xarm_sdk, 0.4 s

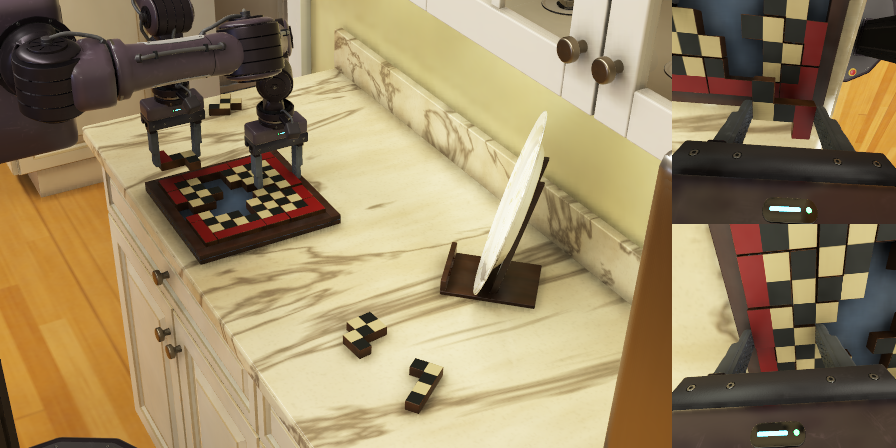R 520 -7 39, 0 0 -100, -100 0 0, 70. L 358 100 78, -1 0 -100, -100 0 1, 70. Base. Camera -223 -1596 1096, 40 73 -55, 88 -48 0
right.set_servo_cartesian([520.5, -6.7, 39.1, -179.9, 0.0, -89.9])
right.set_gripper_position(541)
left.set_servo_cartesian([358.4, 99.9, 78.4, 179.6, 0.0, -90.2])
left.set_gripper_position(542)
base.move(0.0, 0.0, 0.0)

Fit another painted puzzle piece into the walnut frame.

right.set_servo_cartesian([520.6, -6.8, 34.8, -179.8, 0.0, -89.9])
right.set_gripper_position(457)
left.set_servo_cartesian([358.3, 99.7, 78.5, 179.6, 0.0, -90.2])
left.set_gripper_position(461)
base.move(0.0, -0.1, 0.0)
